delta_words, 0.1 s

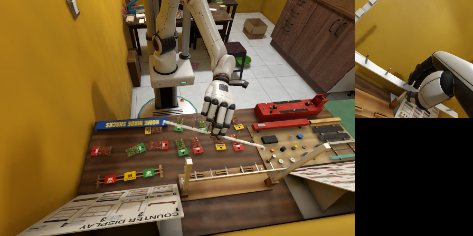R 146 506 322, -25 75 -61, -5 -64 -77, 15, tips 21 47 177, 34 83 178, 9 84 178, -15 61 80, -32 60 72. Base. Camera 743, 1 79 61, 100 -1 0

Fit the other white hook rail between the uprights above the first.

R right 2 up 29 near 17 tipnear 10 close 15t502515496i498492498m499495497r500500500l501499500 B500500500
